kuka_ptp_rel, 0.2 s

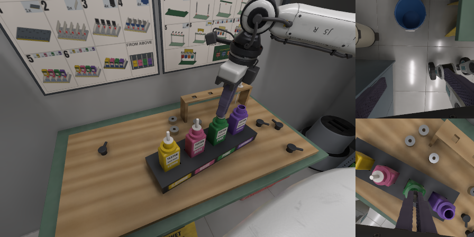R joints 129 77 -116 115 -79 91 17, 401 -367 187, 10 3 -99, 33 -94 0, 7. L joints 126 102 -122 143 -92 97 -137, 250 360 98, 0 0 -100, 0 -100 0, 128. Torso joints 390. Base. Head -32 42. Camera 141 -44 506, 63 -40 -67, -53 -85 0

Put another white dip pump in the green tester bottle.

R: PTP_REL {A1 -0.31, A2 0.07, A3 -0.13, A4 0.13, A5 -0.26, A6 -0.36, A7 0.04}
R: GRIP(0.4)
